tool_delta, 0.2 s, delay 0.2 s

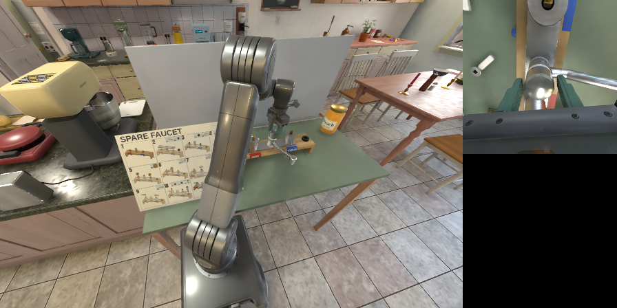R 220 496 639, 0 100 0, 41 0 -91, 52. Base. Head -14 46. Camera 662, 0 72 70, 100 0 0

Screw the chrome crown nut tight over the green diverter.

R501500500500500510480 B500500500
